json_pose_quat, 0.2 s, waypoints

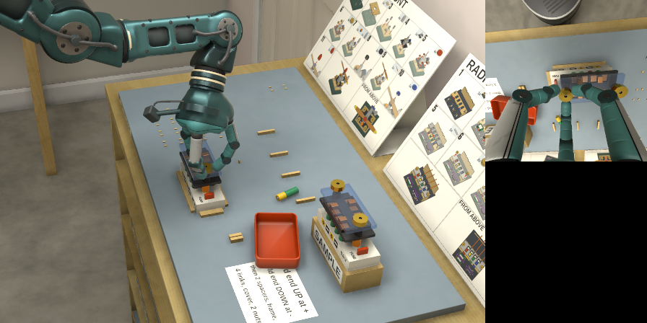R 507 -170 940, 0 0 -100, 88 48 0, 23, tips 0 -20 152, 17 10 152, -17 10 152. Base. Camera -174 -954 1737, 56 57 -61, 72 -69 2
{"arm": {"position": [0.507, -0.170, 0.940], "rotation": [0.001, -0.509, -0.861, 0.002], "gripper": 0.023, "thumb": [0.000, -0.020, 0.152], "index": [0.017, 0.010, 0.152], "middle": [-0.017, 0.010, 0.152]}, "base": [0.000, 0.000, 0.000]}

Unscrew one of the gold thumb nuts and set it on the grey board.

{"arm": {"position": [0.507, -0.169, 0.940], "rotation": [-0.001, -0.429, -0.903, 0.000], "gripper": 0.015, "thumb": [0.000, -0.016, 0.151], "index": [0.012, 0.007, 0.150], "middle": [-0.012, 0.007, 0.150]}}
